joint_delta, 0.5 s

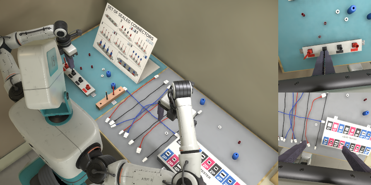R joints 128 63 -94 107 -63 113 -131, 369 -316 235, 0 0 -100, 0 -100 0, 128. L joints 103 78 -89 117 98 -100 35, 371 365 89, 1 0 -100, -9 -100 0, 4. Torso joints 249. Base. Camera -153 -602 1278, 43 39 -81, 67 -74 0

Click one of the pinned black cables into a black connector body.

R500499500498501501500500 L494503500502497505498496 T499 B500500500
